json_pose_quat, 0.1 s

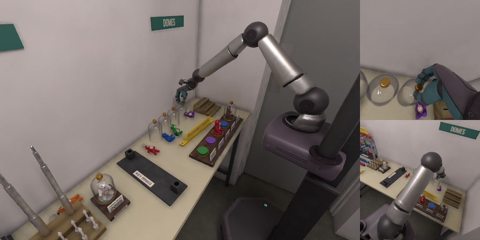R 717 90 978, 2 14 -99, 100 -10 0, 20, tips 15 29 124, 24 64 125, 6 64 125, -10 40 66, -22 39 59. Base. Camera -43 797 1499, 62 -57 -54, -68 -73 0
{"arm": {"position": [0.717, 0.090, 0.978], "rotation": [0.046, -0.739, -0.670, -0.053], "gripper": 0.020, "thumb": [0.015, 0.029, 0.124], "index": [0.024, 0.064, 0.125], "middle": [0.006, 0.064, 0.125], "ring": [-0.010, 0.040, 0.066], "little": [-0.022, 0.039, 0.059]}, "base": [0.000, 0.000, 0.000]}

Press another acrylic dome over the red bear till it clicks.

{"arm": {"gripper": 0.013, "thumb": [0.015, 0.030, 0.124], "index": [0.024, 0.059, 0.125], "middle": [0.006, 0.059, 0.125]}}
